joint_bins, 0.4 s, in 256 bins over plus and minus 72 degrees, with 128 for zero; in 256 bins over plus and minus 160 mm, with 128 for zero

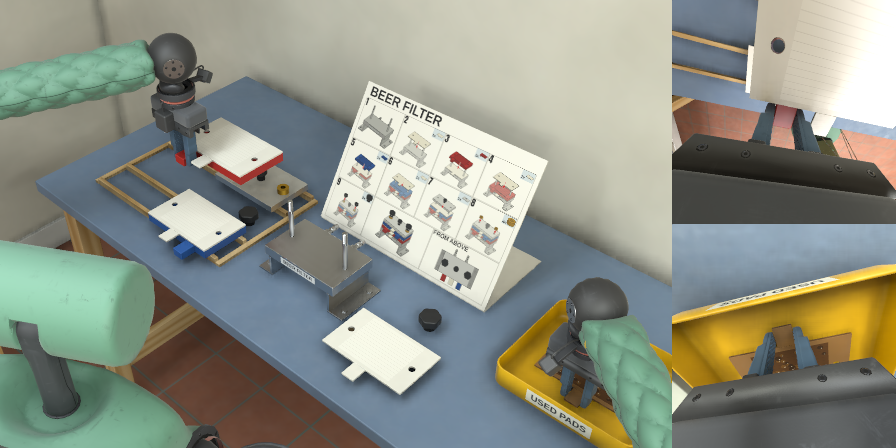R joints 103 94 -100 121 -91 90 -129, 549 -591 19, 4 -1 -100, 41 91 1, 26. L joints 110 45 -95 103 106 -96 33, 753 199 199, 0 1 -100, -42 -91 0, 25. Torso joints 465. Camera -460 -528 1145, 73 26 -63, 32 -95 -1

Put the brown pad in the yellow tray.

128 128 129 128 128 129 128 92 128 128 128 128 128 128 128 31 128
